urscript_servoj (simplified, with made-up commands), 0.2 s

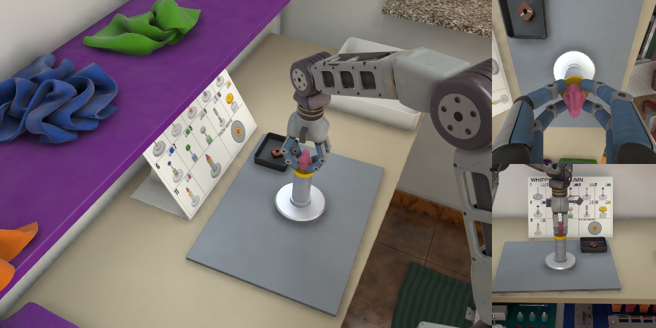R joints 46 25 94 0 61 144, 691 -404 1017, 0 0 -100, -98 17 1, 19, tips 19 -18 145, 18 18 146, -18 18 145, -18 -18 146. Torso joints 369. Base. Camera 669 422 1821, 14 -69 -71, -98 -19 -1
servoj([0.7972, 0.4411, 1.6345, -0.0010, 1.0721, 2.5196])
rq_move(216)
set_thumb([0.019, -0.018, 0.145])
set_index([0.018, 0.018, 0.146])
set_middle([-0.018, 0.018, 0.145])
set_ring([-0.018, -0.018, 0.146])
set_torso([0.369])
set_base([0.000, 0.000, 0.0000])

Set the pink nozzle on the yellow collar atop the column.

servoj([0.7989, 0.4424, 1.6299, 0.0037, 1.0788, 1.9836])
rq_move(200)
set_thumb([0.019, -0.020, 0.146])
set_index([0.018, 0.023, 0.146])
set_middle([-0.018, 0.024, 0.146])
set_ring([-0.018, -0.022, 0.147])
set_base([0.000, 0.000, -0.0001])
